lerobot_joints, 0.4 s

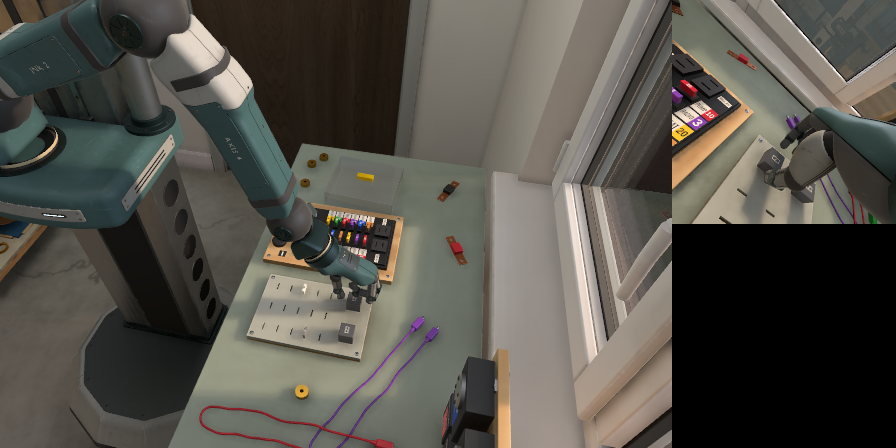R joints -90 58 103 -17 0, 45 575 749, 0 -1 -100, 0 100 -1, 25, tips 14 19 125, 15 74 125, 6 43 74. Torso joints 645. Base. Camera 579 660 1533, -66 -15 -73, -22 98 -1
{"j1.pos": -90.0, "j2.pos": 57.6, "j3.pos": 102.6, "j4.pos": -16.9, "j5.pos": 0.1, "grip.pos": 26, "thumb_x.pos": 14.4, "thumb_y.pos": 19.4, "thumb_z.pos": 124.9, "index_x.pos": 14.9, "index_y.pos": 74.5, "index_z.pos": 125.1, "middle_x.pos": 6.1, "middle_y.pos": 43.4, "middle_z.pos": 74.3, "t1.pos": 645.3, "forward.pos": 0.0, "left.pos": 0.0, "turn_left.pos": 0.0}

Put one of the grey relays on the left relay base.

{"j1.pos": -90.0, "j2.pos": 59.5, "j3.pos": 101.7, "j4.pos": -18.0, "j5.pos": 0.0, "grip.pos": 26, "thumb_x.pos": 14.4, "thumb_y.pos": 19.0, "thumb_z.pos": 124.6, "index_x.pos": 14.7, "index_y.pos": 74.7, "index_z.pos": 125.1, "middle_x.pos": 6.5, "middle_y.pos": 43.5, "middle_z.pos": 74.4, "t1.pos": 645.3, "forward.pos": 0.1, "left.pos": 0.0, "turn_left.pos": 0.0}
